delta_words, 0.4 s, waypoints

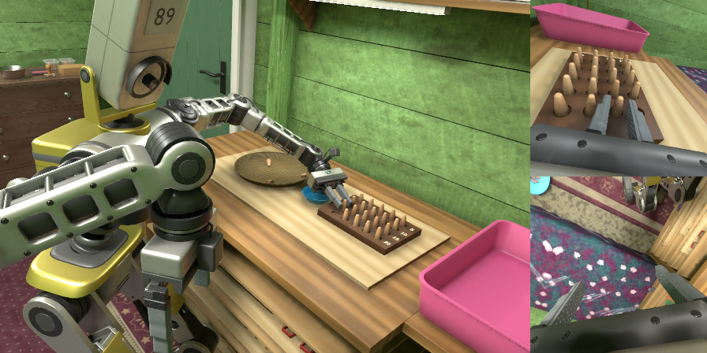R -79 382 399, 0 100 0, 23 0 97, 110. L 268 585 1064, 43 33 -84, -89 0 -45, 25. Base. Camera 636, 3 43 90, 100 -6 0

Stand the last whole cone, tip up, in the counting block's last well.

L left 10 up 8 away 18 tipaway 1
